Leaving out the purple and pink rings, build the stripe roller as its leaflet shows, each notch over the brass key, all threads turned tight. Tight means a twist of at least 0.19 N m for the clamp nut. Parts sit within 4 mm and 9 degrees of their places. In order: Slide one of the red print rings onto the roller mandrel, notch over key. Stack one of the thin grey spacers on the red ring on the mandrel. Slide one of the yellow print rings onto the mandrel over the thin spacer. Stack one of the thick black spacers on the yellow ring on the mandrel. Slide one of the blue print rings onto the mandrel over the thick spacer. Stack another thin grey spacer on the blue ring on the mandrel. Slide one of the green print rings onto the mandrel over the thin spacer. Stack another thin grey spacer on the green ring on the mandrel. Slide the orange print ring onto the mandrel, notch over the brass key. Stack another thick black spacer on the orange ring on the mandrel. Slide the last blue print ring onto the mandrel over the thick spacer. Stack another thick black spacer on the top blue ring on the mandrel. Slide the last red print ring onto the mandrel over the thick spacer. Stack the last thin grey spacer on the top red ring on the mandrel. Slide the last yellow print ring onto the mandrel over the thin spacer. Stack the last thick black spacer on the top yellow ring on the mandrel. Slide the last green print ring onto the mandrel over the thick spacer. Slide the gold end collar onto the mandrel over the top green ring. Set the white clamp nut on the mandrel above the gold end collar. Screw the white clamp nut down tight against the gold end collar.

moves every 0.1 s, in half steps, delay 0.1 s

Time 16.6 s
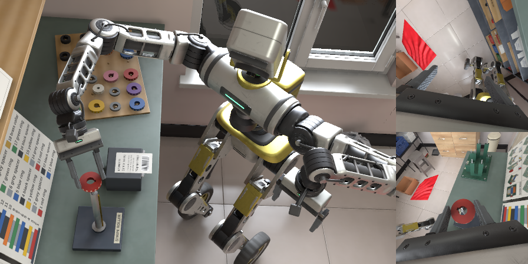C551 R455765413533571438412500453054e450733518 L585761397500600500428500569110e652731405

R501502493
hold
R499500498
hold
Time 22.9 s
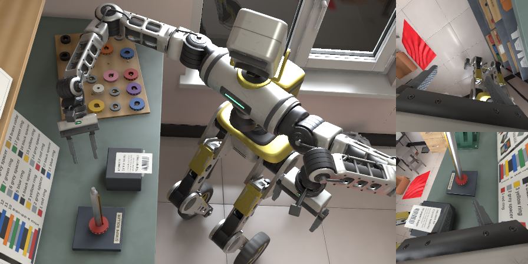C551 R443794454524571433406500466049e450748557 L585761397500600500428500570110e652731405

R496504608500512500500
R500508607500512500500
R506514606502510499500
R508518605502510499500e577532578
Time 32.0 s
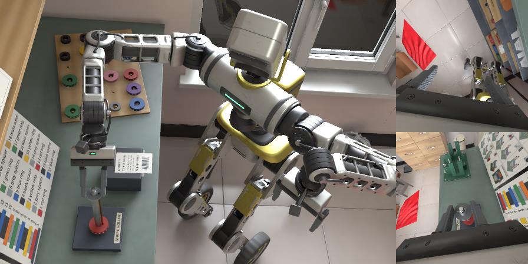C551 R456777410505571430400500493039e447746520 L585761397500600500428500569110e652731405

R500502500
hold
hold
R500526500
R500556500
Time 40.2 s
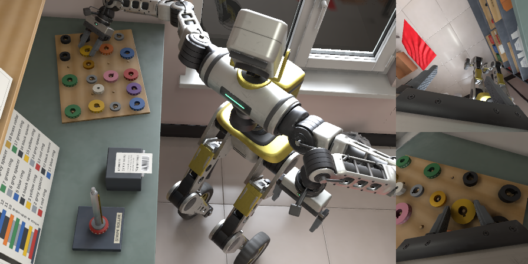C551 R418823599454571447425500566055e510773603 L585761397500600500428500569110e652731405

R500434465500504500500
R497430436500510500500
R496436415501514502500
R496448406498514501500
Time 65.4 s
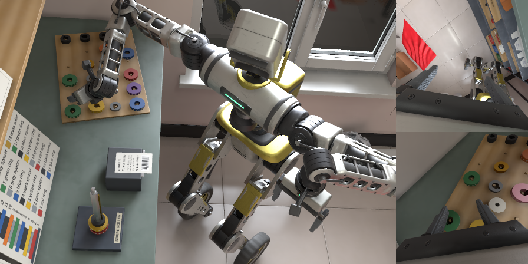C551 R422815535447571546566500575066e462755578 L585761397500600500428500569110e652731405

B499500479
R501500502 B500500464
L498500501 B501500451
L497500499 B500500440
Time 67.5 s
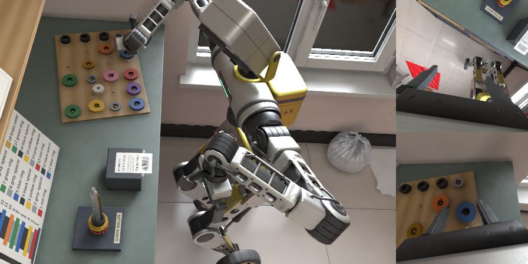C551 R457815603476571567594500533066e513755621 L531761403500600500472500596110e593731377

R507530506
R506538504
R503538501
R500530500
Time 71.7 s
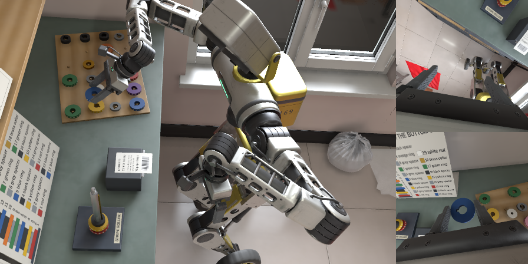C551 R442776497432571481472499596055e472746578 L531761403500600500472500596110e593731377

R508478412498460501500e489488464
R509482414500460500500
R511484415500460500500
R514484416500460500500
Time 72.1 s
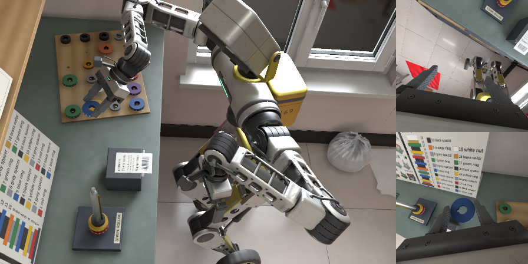C551 R443772481439571464449500586055e470745571 L531761403500600500472500596110e593731377

R516484417498462501500
R517486419498462501500
R517488419500460500500
R519486418500460500500
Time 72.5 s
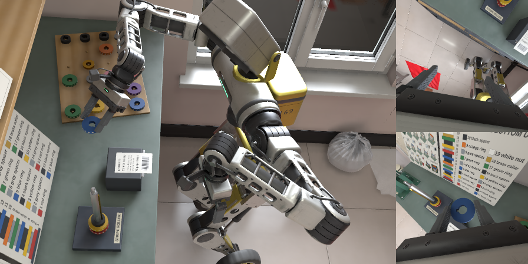C551 R447769463452571448426500568055e468745562 L531761403500600500472500596110e593731377

R519486418500460500500
R520486420500462500500
R519488418498462501500
R518488416498460501500
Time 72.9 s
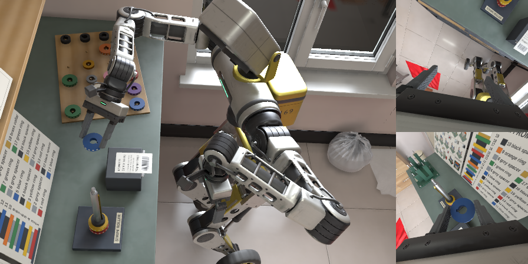C551 R451766443471571436408500540055e468745546 L531761403500600500472500596110e593731377

R517490414500460500500
R515494413500462500500
R512498412498466501500
R505502426498476501500
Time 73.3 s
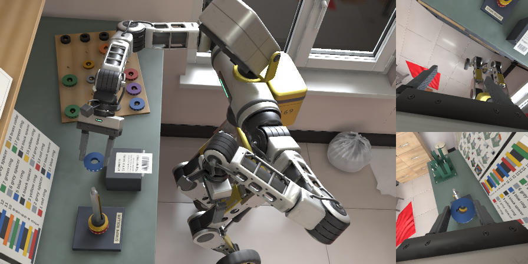C551 R455764427489571431401500516055e470746533 L531761403500600500472500596110e593731377

R502504443498486501500
R499506461501492502500
R500506474501494502500
R500502485
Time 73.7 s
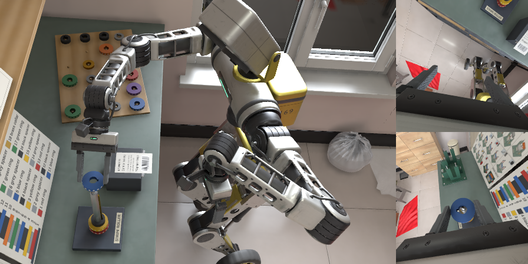C551 R456765414499571429400500502055e475746519 L531761403500600500472500596110e593731377

R499500492
hold
hold
R500500500
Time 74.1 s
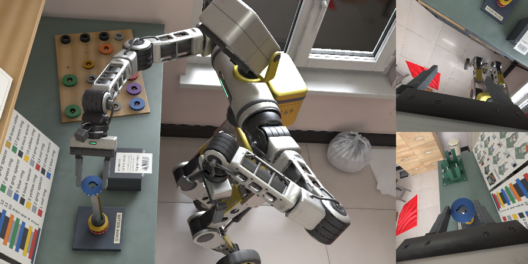C551 R455765411499571429400500501055e476746517 L531761403500600500472500596110e593731377

hold
R500504500500498500500
R502518499
R502532499499498498500
R500536500
R500532500
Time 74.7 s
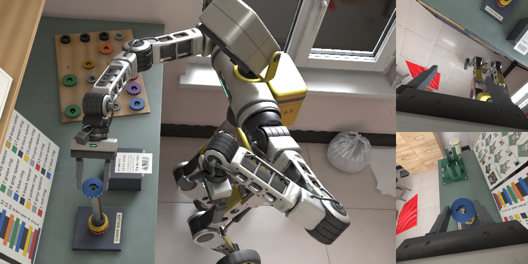C551 R456769411500571429400500500055e476748517 L531761403500600500472500596110e593731377

R500528500
R500526500
R500522500
R500516500
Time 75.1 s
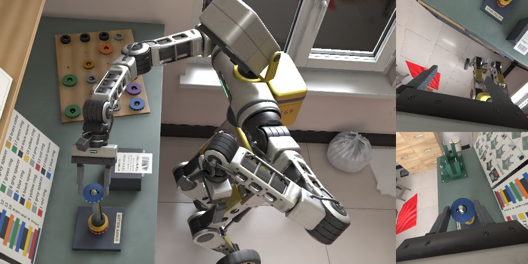C551 R456775411500571429400500500055e475752518 L531761403500600500472500596110e593731377

R500510500
hold
hold
hold
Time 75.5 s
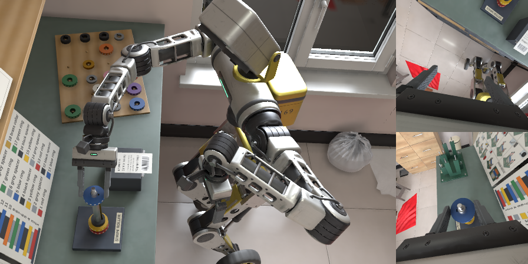C551 R456778411500571429400500500055e475753518 L531761403500600500472500596110e593731377

R500520500
R500544500
R500568500
R500582500
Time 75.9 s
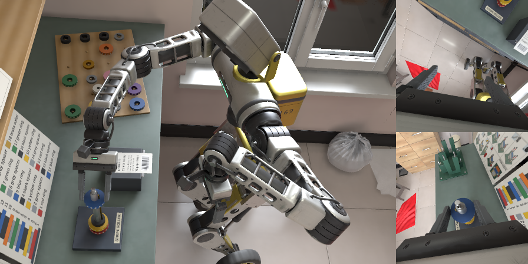C551 R456786411500571429400500500055e475758519 L531761403500600500472500596110e593731377

R500590500
R500586500
R500572500
R500556500
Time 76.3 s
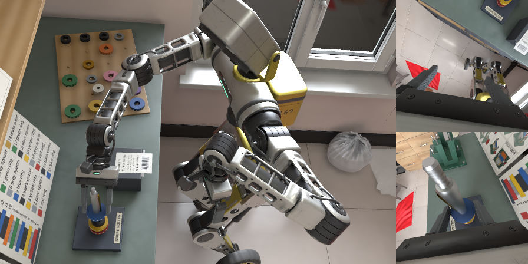C551 R456804411501570429400501500055e476767519 L531761403500600500472500596110e593731377

R500538500
R500522500500500500510
R500510500
hold
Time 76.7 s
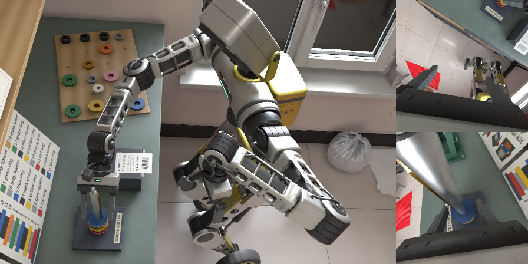C551 R456809411500570429400500500065e477770519 L531761403500600500472500596110e593731377

hold
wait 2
R500490524
R500478550501500502484
R496468578501502502500
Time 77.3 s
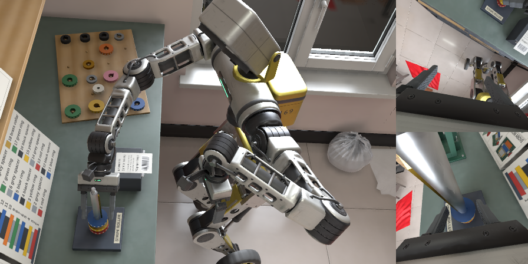C551 R456808414500570429400500500065e474770525 L531761403500600500472500596110e593731377

R496462593500506500500
R490460604500514500500
R485460607500522500500
R480464606502528499500
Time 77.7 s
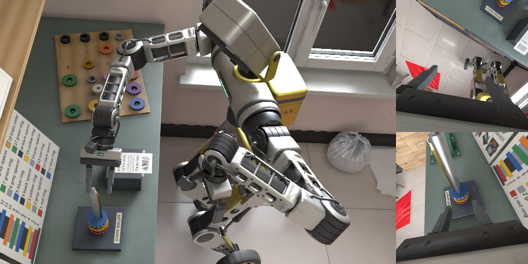C551 R455801431496570429400499505049e469767541 L531761403500600500472500596110e593731377

R479466607501532497500
R477466608499532498500
R475470609500534500500
R476476611500534500500e519478590
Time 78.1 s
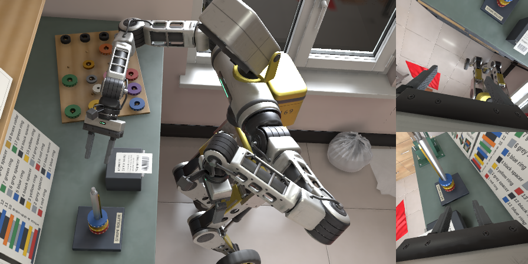C551 R450793457479570432405500530049e469762568 L531761403500600500472500596110e593731377

R477484612502534499500
R475494615502536499500
R475502615500536500500
R475510615500536500500
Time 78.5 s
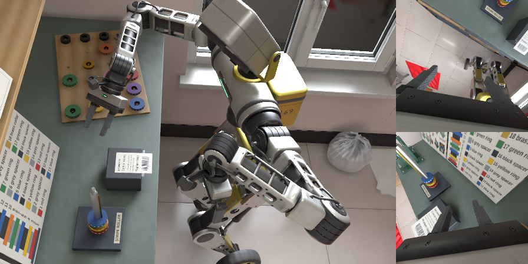C551 R445790478464571439414500550049e474760583 L531761403500600500472500596110e593731377

R475516613500534500500
R475524613502534499500e554494575
R477528612502534499500
R478530610500534500500
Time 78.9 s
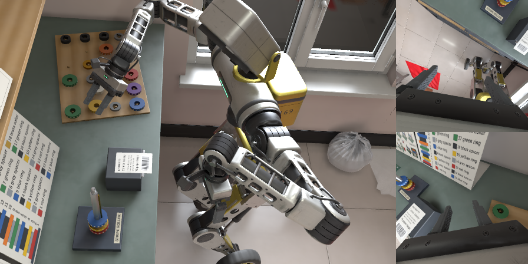C551 R440793502450570450429500571049e485760600 L531761403500600500472500596110e593731377

R478534610500534500500
R478538610502534499500
R478540610502534499500
R477540608500534500500
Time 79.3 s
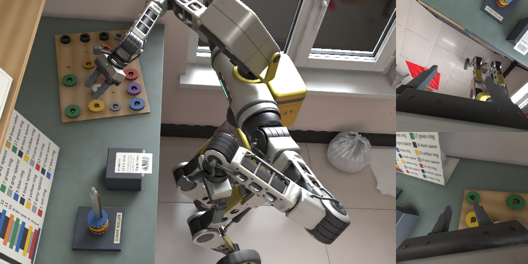C551 R435800526439571464449500586049e498760612 L531761403500600500472500596110e593731377

R477540608500532500500
R479538603500530500500
R482536595500530500500
R486530578500524500500
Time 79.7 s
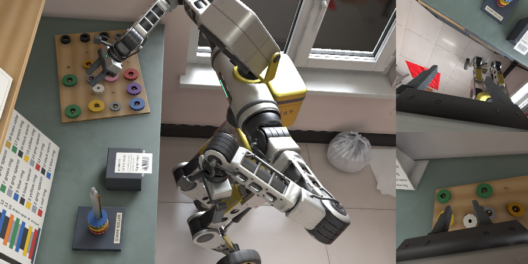C551 R430809551432571481474500596049e510757619 L531761403500600500472500596110e593731377

R490522559502518499500
R492514538502512499500
R495510524500508500500
R496506515
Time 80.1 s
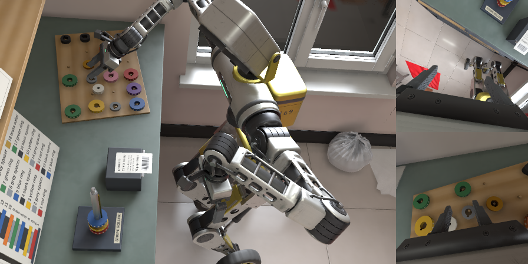C551 R428814562430571490485499599049e512757621 L531761403500600500472500596110e593731377

R498502510500504500500
hold
R500500500
hold
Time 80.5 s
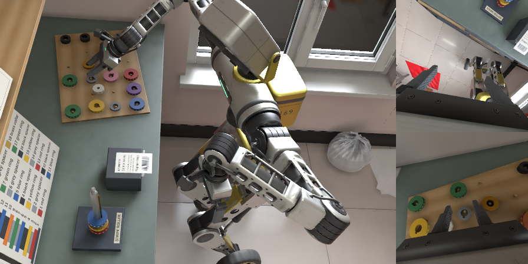C551 R427814564430571492488500599049e513757621 L531761403500600500472500596110e593731377

hold
R500516500
R500534500
R500544500500498500500
R501542497
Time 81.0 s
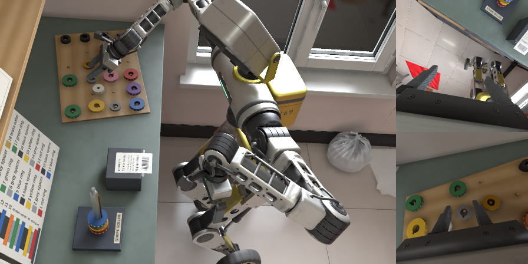C551 R427818564430571492488500599049e512757620 L531761403500600500472500596110e593731377

R502530499e491504495
R500518500e492498497
hold
hold
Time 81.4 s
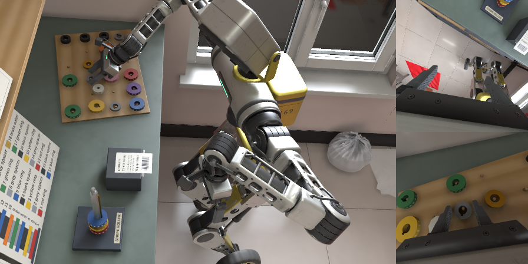C551 R428824564430571491487500599049e510758619 L531761403500600500472500596110e593731377

R500500500
R500500500500500500460
R500500500500500500460
R500500500500500500462
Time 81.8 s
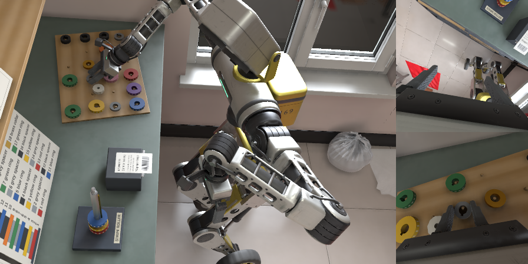C551 R427825564430571491487500599039e510758619 L531761403500600500472500596110e593731377

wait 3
R501476497
R501448491500502500500
R499426472500504500500
R498418451500506500500
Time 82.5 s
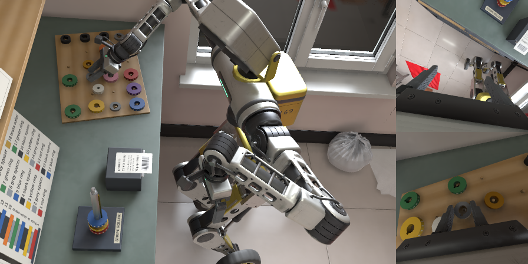C551 R428818563430571492488500599039e511757620 L531761403500600500472500596110e593731377

R496420430500508500500
R496428419500510500500
R496432415500510500500
R498434414500510500500e419502439
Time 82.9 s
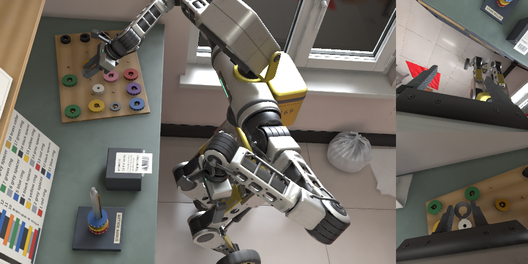C551 R427803550429571495493500600039e502759615 L531761403500600500472500596110e593731377

R498434414500510500500e420498430
R497436412500510500500e421494423
R497436412500510500500
R496434415501510502500
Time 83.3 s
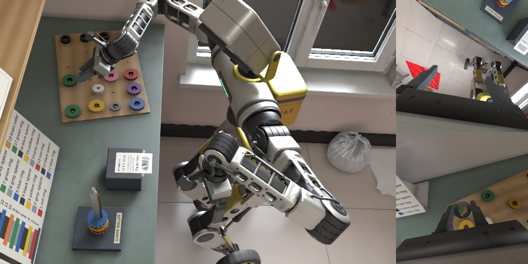C551 R426787529429571501501500600039e481758595 L531761403500600500472500596110e593732377

R497432412500510500500
R497436412500510500500
R496438410500510500500e461454399
R498442409500510500500e474428404
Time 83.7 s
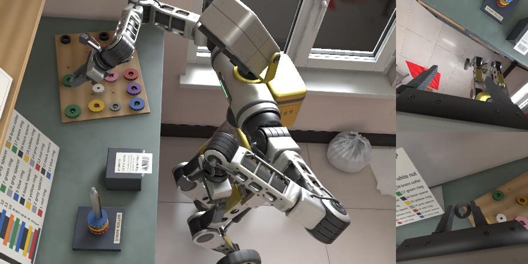C551 R426775513430571506508500600039e472754579 L531761403500600500472500596110e593731377

R499448407498508501500e485426404
R497460408499508503500e496432404
R496480415501506502500e501456410
R498496429500504500500e502482423
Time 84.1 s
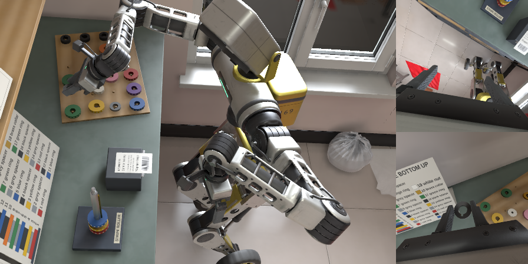C551 R425763491430570511516500599039e469737553 L531761403500600500472500596110e593731377

R498504451
R498504470498502501500
R499504487
hold
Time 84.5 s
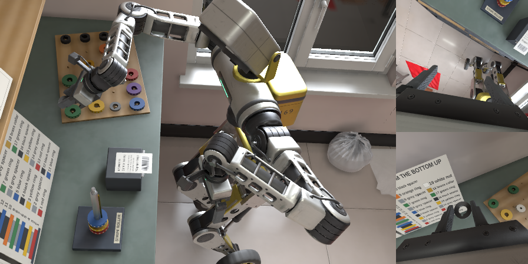C551 R425764482430571512517500598039e469737546 L531761403500600500472500596110e593731377

hold
R500500500
B500500501
B500500508
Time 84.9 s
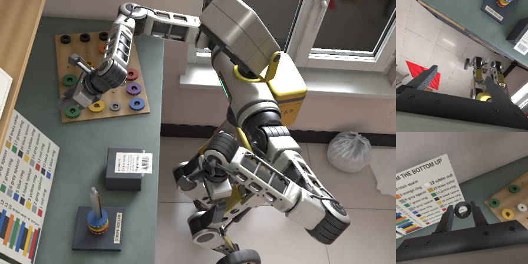C551 R425764481430570512518500598039e469737546 L531761403500600500472500596110e593731377

B500500521
L502500499 B500500536
R501500497 B500500549
B500500560
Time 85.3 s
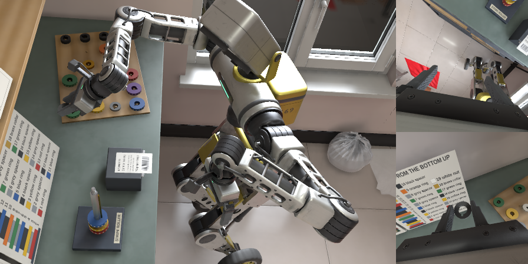C551 R426764473430571508512500599039e467737540 L536761401500600500466500594110e600731378

R501500497 L502500499 B500500568
R501498497500498500500 B500500573
B500500575
B500500573
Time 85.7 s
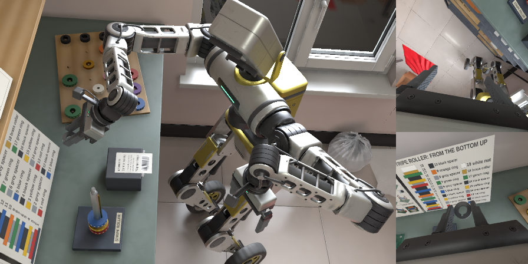C551 R435764446429571494492500600039e461737519 L557761396500600500449500586110e624732386

B500500567
B500500558
B500500547
R499500503 B500500534
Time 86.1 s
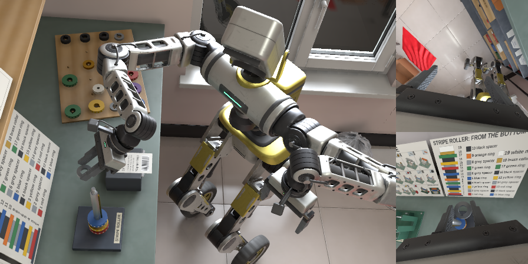C551 R449764420432571480472500596039e460737497 L578761396500600500433500574110e646732400

L498500501 B500500519
hold
R497502503 L497500499
hold
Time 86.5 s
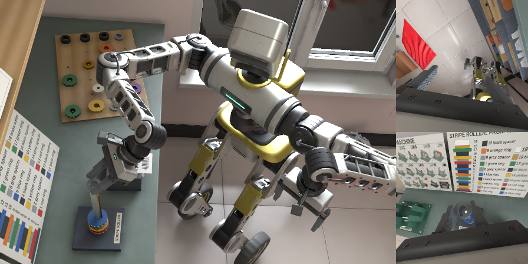C551 R455764412433570476466500594039e460737490 L585761397500600500428500569110e652731405

R500500500500502500500
hold
hold
hold
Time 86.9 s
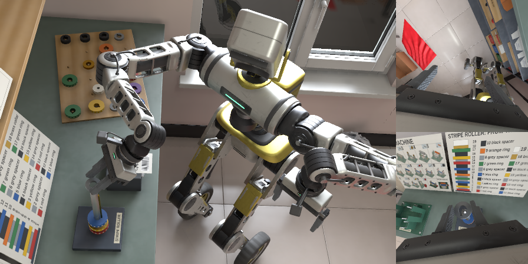C551 R454764413433571476467500594039e461737490 L585761397500600500428500569110e652731405

R497518499
R497538497
R497544499
R500538500
